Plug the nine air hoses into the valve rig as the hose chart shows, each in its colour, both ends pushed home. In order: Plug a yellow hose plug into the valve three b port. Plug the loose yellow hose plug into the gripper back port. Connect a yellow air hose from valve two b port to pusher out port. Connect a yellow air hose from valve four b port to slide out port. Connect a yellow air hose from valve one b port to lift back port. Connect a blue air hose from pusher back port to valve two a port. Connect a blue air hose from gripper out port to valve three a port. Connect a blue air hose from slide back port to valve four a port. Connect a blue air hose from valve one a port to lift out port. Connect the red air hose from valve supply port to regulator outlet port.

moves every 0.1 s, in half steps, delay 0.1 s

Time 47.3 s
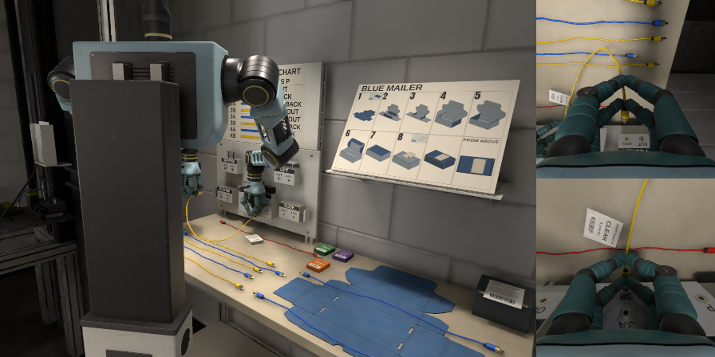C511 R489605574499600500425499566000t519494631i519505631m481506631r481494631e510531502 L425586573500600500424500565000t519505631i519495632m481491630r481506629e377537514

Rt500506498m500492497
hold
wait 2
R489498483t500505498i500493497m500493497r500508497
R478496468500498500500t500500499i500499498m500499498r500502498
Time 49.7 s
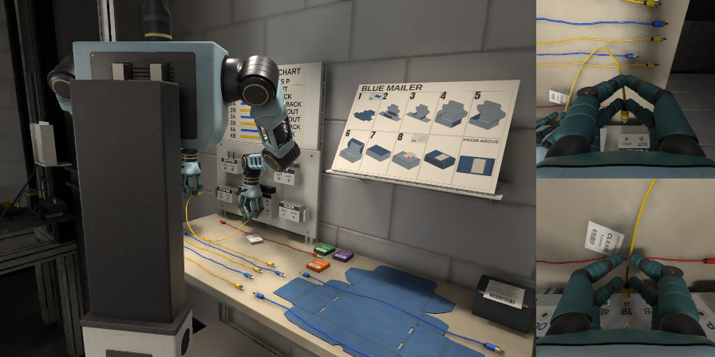C511 R486607570499600500424499565005t519490631i519511631m481511631r481489631e511534499 L425586573500600500424500565000t519505631i519495632m481491630r481506629e376537514

Rt500505500i500495500m500496500r500505500
Rt500505500i500495500m500495500r500505500
Rt500505500i500495500m500495500r500505500
Rt500506500i500494500m500494500r500506500
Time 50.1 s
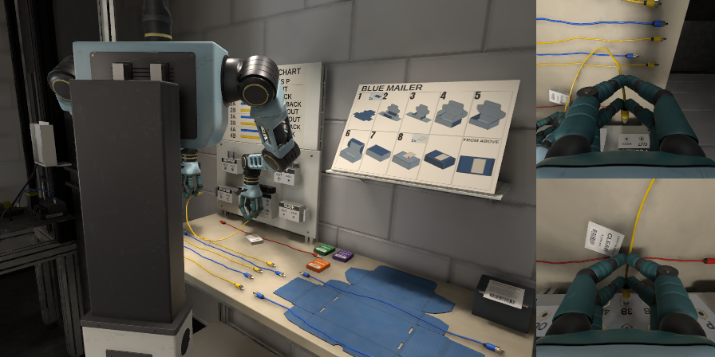C511 R486607570499600500424499565000t519494632i519508632m481509632r481492632e511534499 L425586573500600500424500565000t519505631i519495632m481491630r481506629e376537514

R500498500i500493499m500493499r500507499
R501494501t500505498i500493497m500493497r500507497
R506492506t500512494i500483492m500483492r500517492
R511492509t500518490i500473485m500473485r500526485
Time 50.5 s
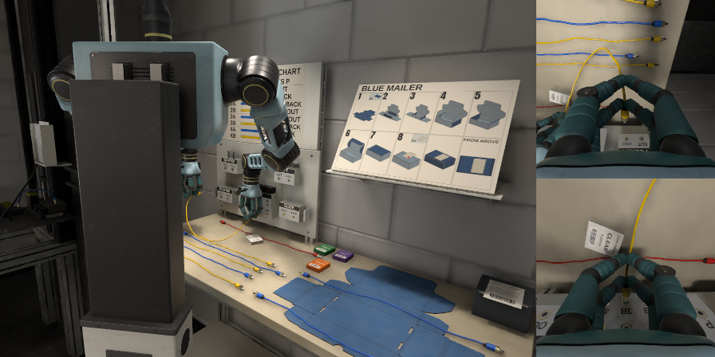C511 R486607570499600500424499565000t519496633i519508633m481508633r481493633e511533499 L425586573500600500424500565000t519505631i519495632m481491630r481506629e376537514

R515492513t500522487i500467479m500467479r500533479
R517492515t500522487
R517494515t500520489i500470482m500471482r500529482
R517496515t500516492i500476487m500477487r500524487
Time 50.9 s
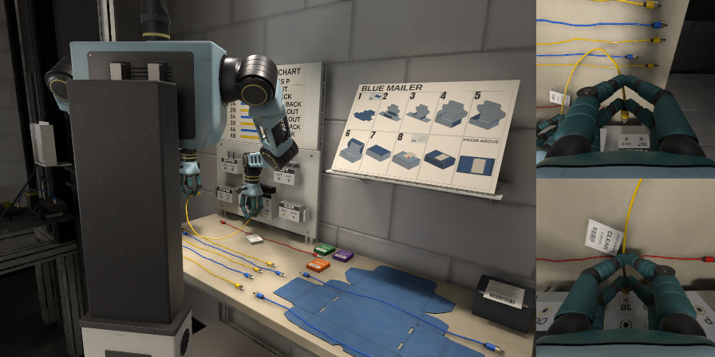C511 R486606571499600499424500565000t519497632i519507633m481507632r481494633e510532501 L424586572500600500424500565000t519505631i519495632m481491630r481506629e376537514

Rt500511494i500482491m500483491r500518491
R514498512t500509496i500486494m500491496r500510495
Ri500485493m500489495r500512494
Rt500511495i500484492m500487494r500514493
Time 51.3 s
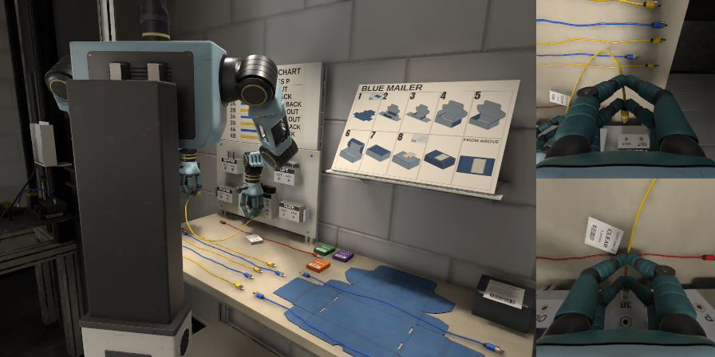C511 R487606571499600499424500565000t519496632i519507633m481505632r481495632e510532501 L424586573500600500424500565000t519505631i519495632m481491630r481506629e377537514

Rt500512494i500482491m500485492r500516492
Ri500481490m500483491r500517491
Rt500510495i500484492m500487493r500514493
Rt500509496i500486494m500489495r500512494
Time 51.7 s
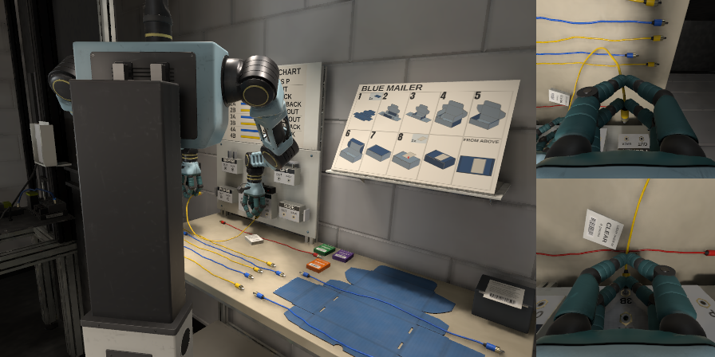C511 R489606573499600500424499565000t519497632i519507633m481506632r481495632e510531502 L425587574500600500424500565000t519505631i519495632m481491630r481506629e377537514

hold
Rt500499499i500497498m500498499r500501499
hold
Rt500500499
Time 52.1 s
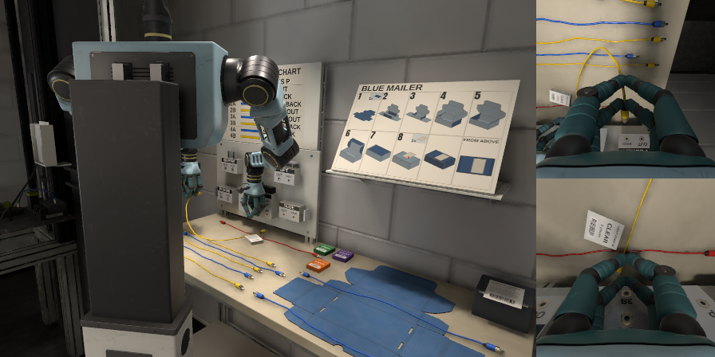C511 R489606573499600500424499565000t519495632i519508633m481506632r481494633e510532501 L425586573500600500424500565000t519505631i519495632m481491630r481506629e376537514

Rt500503498i500494497m500495498r500505497
Rt500506497i500490496m500491496r500509496
Rt500507497i500488495m500489495r500511495 Lr500482490
R495496491t500509496i500485493m500486493r500514493
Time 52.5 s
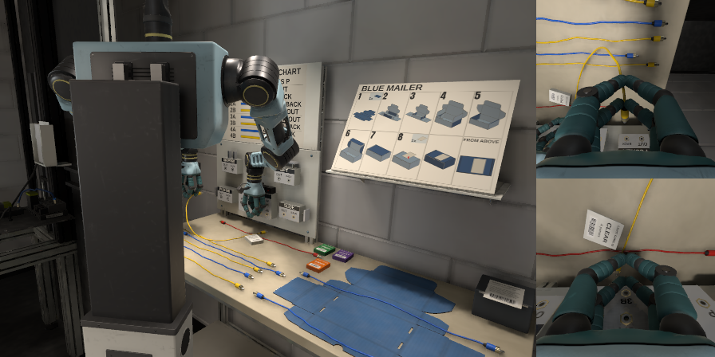C511 R489606573499600500424499565000t519495631i519507632m481506632r481494632e510532501 L425586573500600500424500565000t519505631i519495632m481491630r481506629e376537514

R490496487m500486493r500515493
R492496488t500509496i500485493m500486493
R496496493t500510495i500484492m500485492r500515492
R501496499r500516492
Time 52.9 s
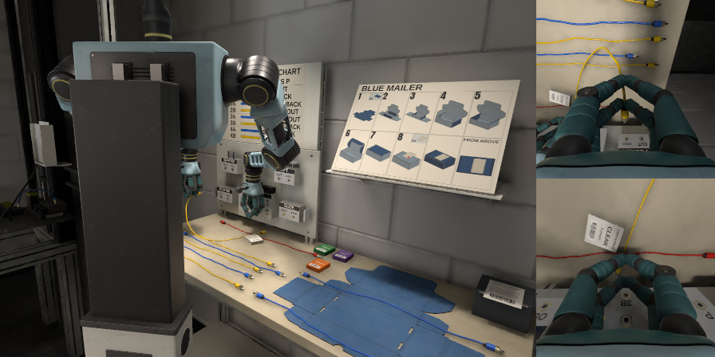C511 R488606572500600500424499565000t519495631i519506632m481505632r481494632e511532500 L425586573500600500424500565000t519505631i519495632m481491630r481506629e376537514

R504496502t500511495i500483491m500484492r500517491
R504498504t500512494i500481490m500482490r500519490
R504498504i500480489m500481490r500519489
Rt500513494r500520489
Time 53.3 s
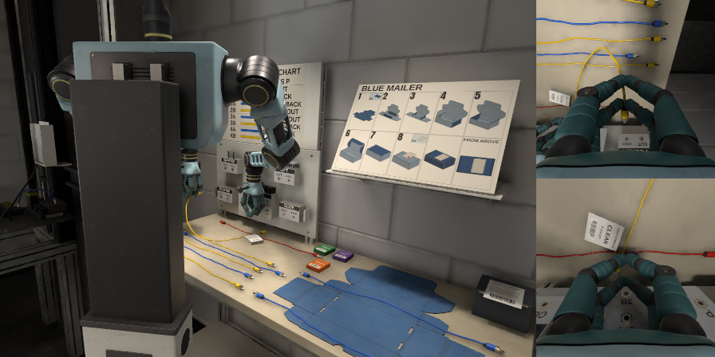C511 R488605573499600500424499565000t519495631i519506632m481505631r481494632e511532501 L425586573500600500424500565000t519505631i519495632m481491630r481506629e376537514

R503498500t500513493i500478488m500479489r500521488
Rm500479488
Ri500479488m500480488
Rt500513493i500478487m500479488
Rt500514493i500477487m500478488r500522487
hold
Rm500479488
Rt500513493i500478488m500480488r500521488 Lm500521488
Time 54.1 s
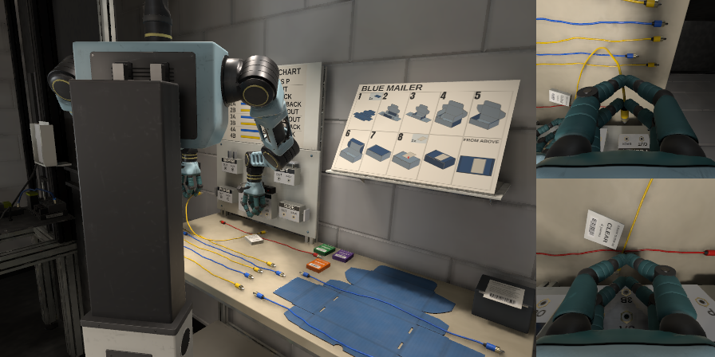C511 R489605573499600500424499565000t519496631i519506632m481505631r481495632e511532501 L425586573500600500424500565000t519505631i519495632m481490630r481506629e376537514

Ri500479488
Ri500478488m500479488
Rt500514493i500477487r500522487
hold
Rt500513493i500478487r500522488
Ri500478488r500521488
R497498494
R492496488i500478487r500522487
R490496487
